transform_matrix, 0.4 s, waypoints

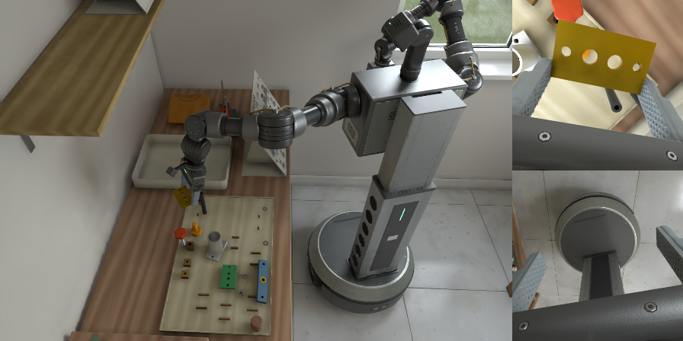R 377 -86 994, 0 0 -100, 0 -100 0, 110. L -76 817 1013, -7 25 -97, 96 26 0, 86. Base. Camera -987 758 2063, 67 -13 -73, -22 -98 -2
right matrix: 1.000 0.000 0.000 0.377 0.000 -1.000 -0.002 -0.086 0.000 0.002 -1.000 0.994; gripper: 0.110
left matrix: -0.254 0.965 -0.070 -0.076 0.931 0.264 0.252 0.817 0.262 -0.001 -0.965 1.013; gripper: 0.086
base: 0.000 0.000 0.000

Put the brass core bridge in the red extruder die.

right matrix: 1.000 0.000 0.000 0.377 0.000 -1.000 0.000 -0.087 0.000 0.000 -1.000 0.994
left matrix: -0.183 0.982 -0.054 0.069 0.948 0.191 0.255 0.782 0.261 -0.004 -0.965 1.065; gripper: 0.080
